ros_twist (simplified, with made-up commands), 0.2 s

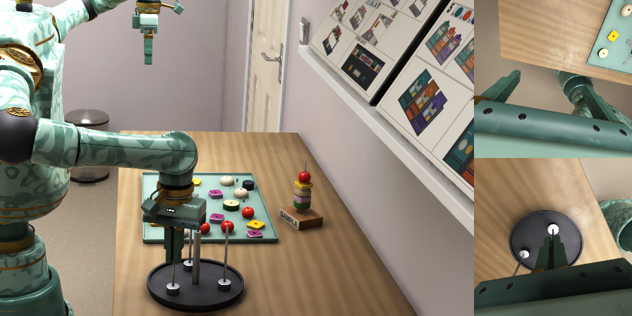R 389 -480 92, 0 0 -100, -93 36 0, 4. L 348 342 302, 0 0 -100, 0 -100 0, 110. Base. Camera 312 -1795 771, 13 93 -34, 99 -12 5

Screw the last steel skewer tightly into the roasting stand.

right_twist: {linear: {x: 0.002, y: -0.001, z: 0.000}, angular: {x: 0.01, y: 0.01, z: -1.98}}
right_gripper: {position: 0.000}
left_twist: {linear: {x: 0.000, y: 0.000, z: 0.000}, angular: {x: 0.00, y: 0.00, z: 0.00}}
left_gripper: {position: 0.110}
cmd_vel: {linear: {x: 0.000, y: 0.000}, angular: {z: 0.00}}
